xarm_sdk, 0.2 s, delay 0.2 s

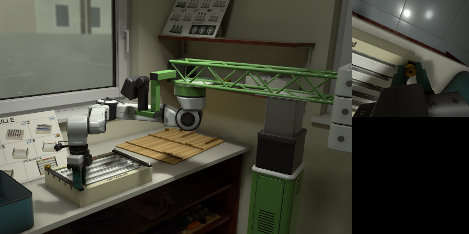R 506 493 98, 0 -1 -100, -39 92 -1, 24. Base. Camera -445 1355 678, 51 -82 -25, -84 -54 3
arm.set_servo_cartesian([506.1, 493.1, 97.6, -179.7, -0.3, -157.1])
arm.set_gripper_position(219)
base.move(0.0, 0.0, 0.0)

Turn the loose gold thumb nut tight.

arm.set_servo_cartesian([506.4, 493.3, 97.2, -179.4, 0.1, -209.8])
arm.set_gripper_position(185)
base.move(0.1, 0.0, 0.0)
